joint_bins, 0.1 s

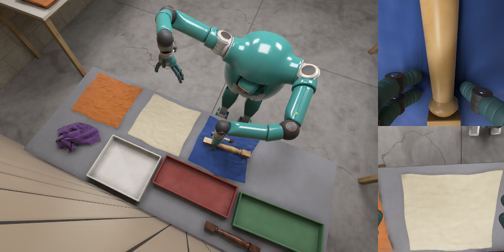R joints -55 103 104 111 114 -107 -59, 331 -426 275, 0 0 -100, 0 100 0, 126, tips 0 -75 146, 12 74 147, -12 74 147. L joints 108 25 -80 80 -92 83 77, 493 -61 19, 0 0 -100, 100 -1 0, 42, tips 0 30 146, 12 -29 147, -12 -30 147. Torso joints 410. Base. Camera 922 -72 1116, -39 -15 -91, -40 92 2

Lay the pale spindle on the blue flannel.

128 128 128 128 128 128 128 255 128 128 128 128 128 128 128 128 128 128 128 128 128 128 128 128 93 128 128 128 128 128 128 128 128 128 128 128 128 128
